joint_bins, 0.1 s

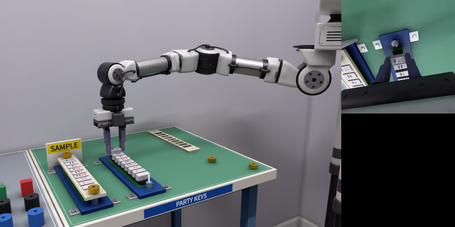R joints -9 101 -103 59 -74 84 101, 765 402 871, 0 1 -100, -58 -82 0, 32. Torso joints 581. Base. Camera 239 1177 1186, 39 -89 -22, -92 -40 -1

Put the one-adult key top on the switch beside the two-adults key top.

128 127 128 128 128 127 128 57 128 128 128 128
